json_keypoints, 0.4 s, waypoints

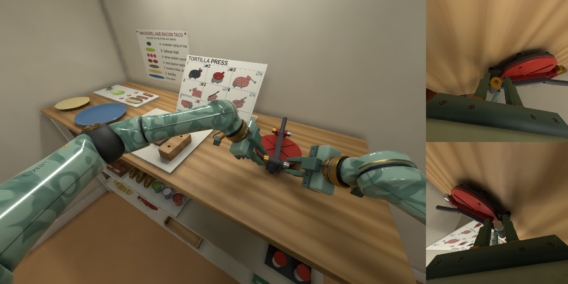R 548 -161 55, 62 43 -66, -78 20 -60, 26. L 569 -76 56, 10 -66 -74, 92 -23 33, 30. Base. Head 11 40. Camera 203 16 404, 76 15 -64, 19 -98 0
{"right": {"points": [473.9, -213.0, 134.1, 565.6, -165.4, 68.9, 530.1, -156.2, 41.7]}, "left": {"points": [557.0, 3.1, 145.5, 591.9, -81.9, 64.4, 545.8, -70.2, 47.9]}, "base": [0.0, 0.0, 0.000], "head": [0.192, 0.691]}

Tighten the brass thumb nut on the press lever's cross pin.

{"right": {"points": [443.8, -205.6, 99.7, 550.2, -161.6, 64.6, 541.5, -159.4, 46.7]}, "left": {"points": [599.1, -9.9, 149.7, 577.9, -81.4, 55.1, 558.5, -76.3, 57.8]}, "base": [-0.1, 0.0, 0.000], "head": [0.190, 0.691]}
